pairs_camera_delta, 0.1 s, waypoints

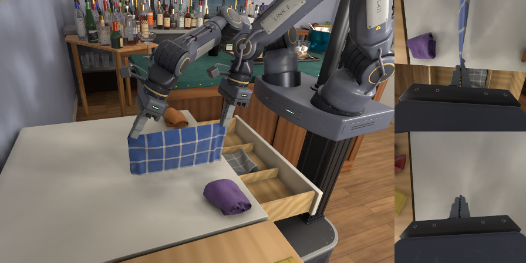R -170 4 693, -48 83 29, -32 -48 82, 2. L 83 -30 776, -24 88 42, -33 -48 82, 2. Base. Camera 1301, 4 -87 -49

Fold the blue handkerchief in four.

R: position x=-5 y=+13 z=+14 rotation rx=-0.1 ry=+0.0 rz=-0.1 grip=-2 | L: position x=-6 y=+12 z=+13 rotation rx=-0.2 ry=+0.2 rz=+0.4 grip=-2 | base forward=+0 left=+0 turn_left=+0.0
